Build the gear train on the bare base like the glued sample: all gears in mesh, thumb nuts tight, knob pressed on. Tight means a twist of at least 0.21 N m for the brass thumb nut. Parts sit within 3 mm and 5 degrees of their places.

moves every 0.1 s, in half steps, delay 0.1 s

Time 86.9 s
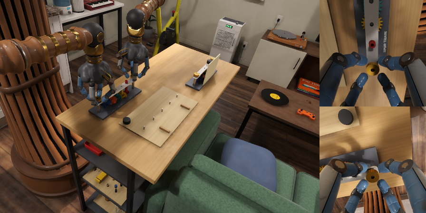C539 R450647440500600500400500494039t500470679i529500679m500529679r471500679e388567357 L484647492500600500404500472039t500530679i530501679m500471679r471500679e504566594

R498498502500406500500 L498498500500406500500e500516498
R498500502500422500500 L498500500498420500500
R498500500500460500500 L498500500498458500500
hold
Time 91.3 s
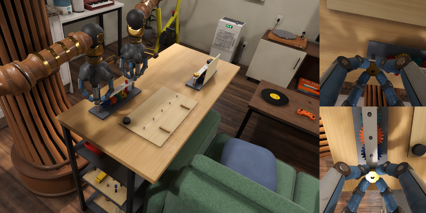C539 R450647440500600500507500400024t500478679i522500678m500521679r478500679e386589359 L484648492500600500529500404024t500522679i521499679m500478678r478500679e504556592

R498498500500568500500 L498498502500568500500i487503494m502511494r512499494
R498500500500530500500 L498498502500530498500
hold
hold
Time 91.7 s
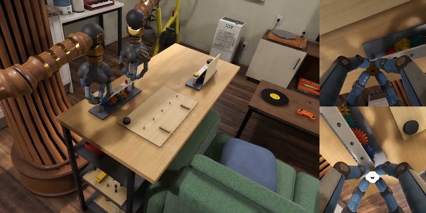C539 R450648440500600500467500406024t500478679i522500678m500521679r478500679e385593360 L484648492500600500488500401024t500522680i522500679m501478678r478500679e504555592

Rt500506497i492500496m499492496r509500495 L498498502502500500500t500493496i491502495m501508496r508500496
R496498500500494498500t500502499i498500499m500498499r503500499 L498498502502494500500t500498499i497500499m500502499r502500499
R496498500500462498500t500499500i501500500m500501500r499500500 L498498502500460500500t500501500i501500500m500499500r499500500
R498498502498424500500t500499500i501500500m500501500r499500500e504476496 L498498502500424500500t500501500i501500500m500498500r499500500e498506502
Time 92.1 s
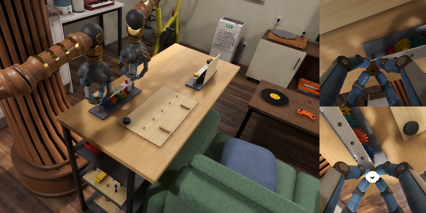C539 R450647440500600501473501404025t500477680i522500679m500522679r477499679e385593359 L484648492500600500494500400025t500523680i522501679m501478678r477499679e504555592

R498498502498408500500t500499500i502500500m500502500r498500500 L498498500500408500500t500502500i502500500m500498500r498500500
R498498502500406500500t500498500i502500500m500503500r498500500e503474494 L498498500500406500500i502499500m500497500r498500500e502506496
R498498500500406500500t500494499i506500499m501506499r494501499 L498500500500406500500t500506499i506499499m500494500r494501499
R498498500500406500500t500495499m500505500 L498498500500406500500t500505499m499495500e501506494
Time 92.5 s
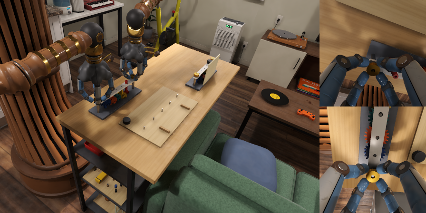C539 R449647440500600500540500408030t500474680i525500679m500525679r475499680e386588358 L484648492500600500559500420030t500525680i525500680m501475678r475499679e504556592

R498500500500406500500i503500500m500504500e502476496 L498498500500406498500r497500500
R498500500500406502500i501500501r499500500 L498498500500406498500r499500501
R498498502500406502500 L498498500500406500500e502510500
R498498502502406500500 L498498500500406500500t500499500
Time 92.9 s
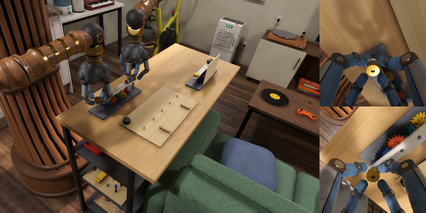C539 R449647440500600500591500459039t500470679i529500679m500529679r470500679e386583358 L484648492500600500598500480039t500530679i530500679m500471678r471500679e504557592

R498498500502406500500t500501500 L498500502500406500500e500506496
R498498500500406500500e502482496 L496500502500408500500
R498496500500406500500 L498498500500408500500
R498498502500406500500 L498498500500406500500
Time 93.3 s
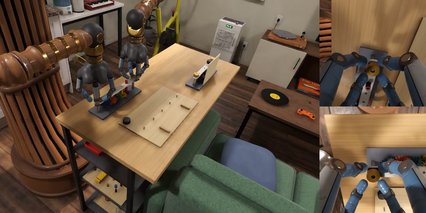C539 R450647440500600500595500530039t500471679i529500679m500529679r471500679e387579357 L484647492500600500587500549038t500529679i530500679m500471678r471500679e504558593

R498500502500406500500e500484498 L498498502500406500500e498508498
R498498500500406500500 L498498500500406500500
R498498500500406500500 L498498500500406500500e501508494
R498500500500408500500e504484500 L498500500500406500500
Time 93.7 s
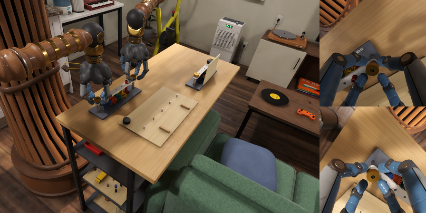C539 R449647440500600500551500586039t500471679i529500679m500529679r471500679e387575357 L484647492500600500532500595038t500529679i530500679m500471678r471500679e504560593

R498498500500408500500 L498498500500406498500
R498498502500406500500 L498498502500406498500
R498498502500406498500e502488500 L496498502500406500500e502508498
R498498500500406498500 L498498500500406500500
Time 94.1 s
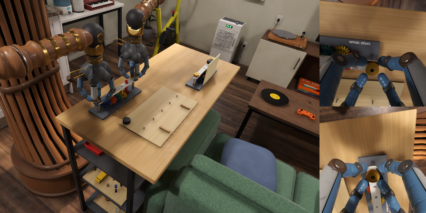C539 R450647440500600500482500598039t500471679i529500679m500529679r471500679e387572357 L484647492500600500461500592038t500529679i530500679m500471678r471500679e504562593

R496498500500406500500 L498498500500408500500e502512498
R498498500500406500500 L498498500498408500500e498510498
R498498500500406500500e502488500 L498500502498406500500
R498500502500406500500 L498500502500406500500
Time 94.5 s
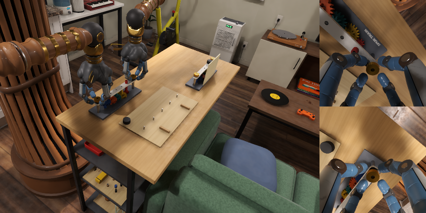C539 R450647440500600500421500561039t500471679i529500679m500529679r471500679e388569357 L484648492500600500410500543038t500529679i530500679m500471678r471500679e504563593

R498496500500406500500 L498496500500406500500
R498500500500408500500e502490500 L498500500500406500500e500512498
R498498500500408500500 L498498500500406498500
R498498502500406500500 L498498502500406498500
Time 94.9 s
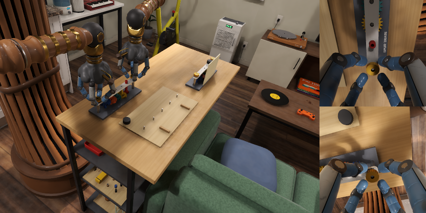C539 R450647440500600500400500494039t500471679i529500679m500529679r471500679e388566357 L484647492500600500404500472038t500529679i530500679m500471678r471500679e504565594

R498498502500406500500e500494498 L496498502500406500500e500514500
R498498500500408500500 L498498500500410500500
R498498500500438500500e502494500 L498498500500440498500
L498500500500476500500
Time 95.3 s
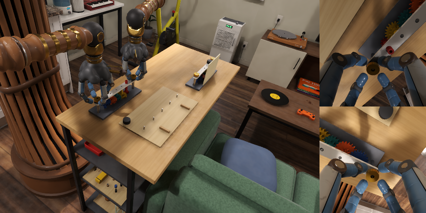C539 R449647440500600499427499432039t500471679i529500679m500529679r471500679e388564357 L484647492500600500443500418038t500529679i530500679m500471678r471500679e503568594

hold
R498500500502500500500
hold
hold
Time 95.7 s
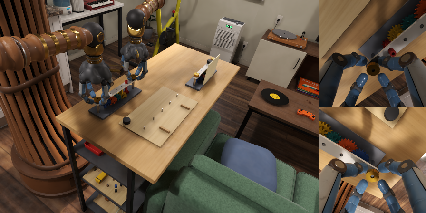C539 R450647440500600500430500428039t500471679i529500679m500529679r471500679e388564357 L484647492500600501447500415038t500529679i530500679m500471678r471500679e503568594

Rt500501500i498500500m500499500r501500500 Lt500498500i499500500m500501500r502500500
Rt500505500i495500500m500495500r505500500 Lt500495500i495500500m500504500r506500500
Ri495500500 Lt500495500
Rt500505500i494500500m500495500r505500500 Lt500495500i495500500m500504500r506500499
Rt500505500i494500500m500495500r505500500 Lt500495500i495500500m500504500r506500499
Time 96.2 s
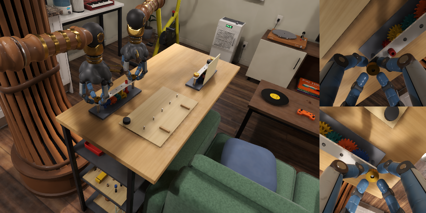C539 R450647440500600500430500429031t500475679i526500679m500526679r474500679e388564357 L484647492500600500447500415032t500525679i526500679m500473679r475500679e503568594

Rt500500499i494500500m500495500r505500500 Lt500500499i495500500m500504500r503500500
R496500502498502500500t500499500i499500500m500495500r500500499 L498498502500502498500t500501499i495500500m500504500r500500499
R496500500498532500500t500504498i495500497m500497498r504500498 L498498502500532498500i500500499m500505500r500500499
R498500500500572500500t500508497i491500495m500494496r508500496e502506498 L498498502500572500500t500496499i496500498m500502499r506500498e500494496
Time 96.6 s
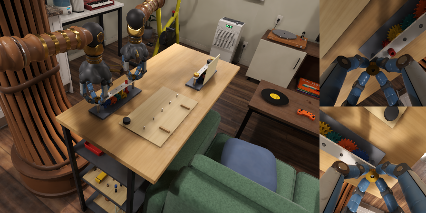C539 R449647440500600500430500429027t500476679i522500680m500522680r477500680e388564357 L484647492500600500447500415027t500524679i523500680m500477679r477500680e503568594

R498500502500590498500t500511496i486501493m500490494r513500494 L498500500500590502500t500492497i491501495m500506496r511500496e502488500
R498498502500594498500t500510496m500489494e498514500 L498500500500594500500t500489496i486501494m501510494r514500494
R498498500500594500500i486500493r512499494 L498498500500594500500i487501493
R498500500500594500500e500510500 L498498500500594500500t500491496
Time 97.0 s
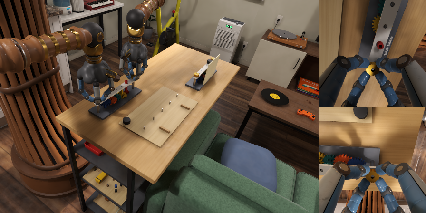C539 R450647440500600500401500484024t500478679i522500679m500522678r478500679e388566357 L484647492500600500407500463025t500523679i523499679m500478678r478500679e504565594

R498498500500594500500 L498498502500594500500
R498498500500594500500e500512500 L498498502500594500500i487502494
R498498500500594500500 L498498500500594500500e501496494
R498498500500594500500 L498498500500594500500
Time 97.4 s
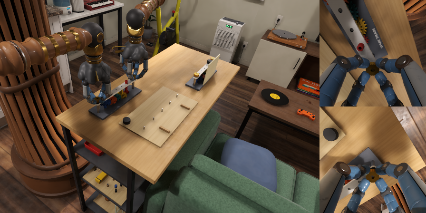C539 R450647440500600500415500553024t500478679i521501679m500522679r478501679e387568356 L484647492500600500406500534024t500522679i522499679m500478678r479499679e504564594

R498498500500594500500e502510502 L498498502500594500500e501490494
R498498502500594500500 L498498502500594500500
R498498502500594500500 L498498502500594500500
R498498500500594500500e502514502 L498498502500594500500e501492492
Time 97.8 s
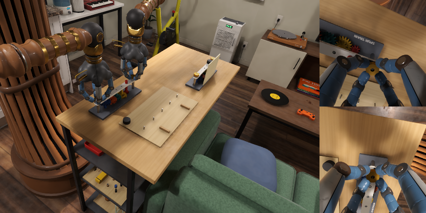C539 R449647440500600500472500596024t500479679i521501679m500522679r478501679e387571356 L484647492500600500452500588024t500522679i523499679m501478678r479499679e504562593

R498498500500594500500 L498498502500594500500
R498498500500594500500 L498498502500594500500m499511494r511502494e501492494
R500498500500594500500t500508496i487499493m499487494r512497494 L498498502500594498500
R498498500500594500500e500514502 L498498502500594498500
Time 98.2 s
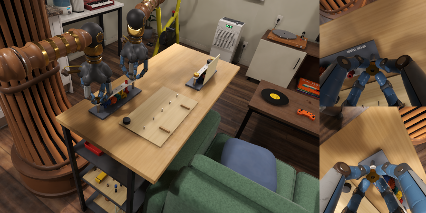C539 R449647440500600500543500590024t500479679i521501679m500522679r478501679e387574357 L484647492499600500522500597024t500522679i522499679m500478678r479499679e504560593

R498498500500594500500 L498498502502594500500
R498500500500594500500e500512502 L498498502502594500500e501492492
R498498500500594500500 L498498502500592500500
R498498500500594500500 L498498502500592500500e500494496
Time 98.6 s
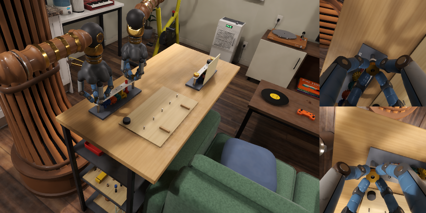C539 R449647440500600500592500539024t500479679i521501679m500522679r478500679e387577357 L484648492500600500581500558024t500522679i522499679m499478678r478499679e504559592

R498498500500594500500 L498498502500594500500i487503493m502511494r513501494
R498498498500594500500 L498498502500594500500e500494496
R498498498500594500500 L500498502500594500500
R498498500498594500500e502514504 L500498502500594498500e498496498
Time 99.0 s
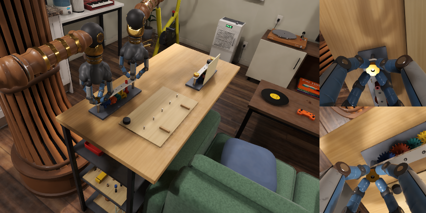C539 R450647440500600500595500468024t500478679i522500679m500522679r478500679e386582357 L483648492499600500600501490024t500522679i522499679m500478678r478500679e504557592

R498498500498594500500 L498498502500594498500
R496500500500594500500i486500493m499489494r511499495 L500498502500594500500e500494496
R496498500500594500500 L500498502500594500500
R496498500500594500500e498522504 L500498500500594500500
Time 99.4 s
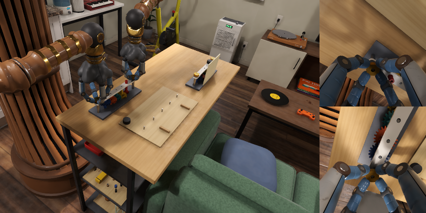C539 R450647440500600500550500413024t500478679i521500679m500522679r478500679e386586358 L483648492500600500568500426024t500522679i522500679m500478678r478500679e504556592

R496500500498594500500 L500498500500594500500
R496498500498594500500e499524506 L498498502500594500500e499494494
R498498500500570500500 L498498502500568498500
R496500500500530500500 L498498500500530498500m501510496
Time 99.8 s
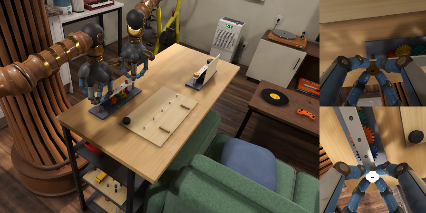C539 R450647440500600500479500402024t500478679i521500679m500521678r478500679e386592359 L483648492500600500502500400024t500523679i522500679m500479678r478500679e504555592

hold
hold
R496498502498500500500t500506497i491500496m500493497r508500496 L500498500500500500500t500494497i491501495m500507496r508501496
R496498502500494500500t500502499i497500499m500498499r502500499 L500498500500496500500t500498499i497500499m500502499r503500499
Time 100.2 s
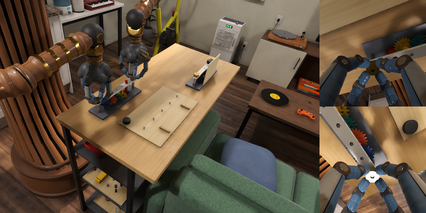C539 R450647440500600500466500406024t500478679i521500679m499521678r478499679e385593359 L483648492500600500488500401024t500523679i522500679m500479678r478500679e504555592

R498500500500460500500t500499500i501500500m500501500r499500500e502484496 L498498500500462500500t500501500i501500500m500499500r499500500
R498500500500424500500t500498500r499500500 L498498500500424500500t500501500i502500500m500499500r499500500
R496498502500408500500t500498500i502500500m500502500r498500500 L498500502500408500500t500502500i502500500m500498500r498501500e501506494
R498498502500404500500t500498500i502499500m500503500r498500500 L498500502500406500500t500502500i502500500m500498500r498501500
